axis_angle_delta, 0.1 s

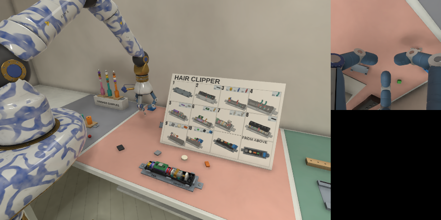R 556 -53 68, -1 -1 -100, 98 19 -1, 30, tips 0 -23 133, 20 12 133, -20 11 133. Base. Camera -147 -520 467, 81 40 -44, 44 -90 -2

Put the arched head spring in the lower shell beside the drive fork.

position: 4.6 2.5 -1.0; rotation: -0.03 -0.81 0.58 0.9; gripper: 3.0; thumb: 0.0 0.0 0.0; index: 0.0 0.0 0.0; middle: 0.0 0.0 0.0
base: 0.0 0.0 0.0
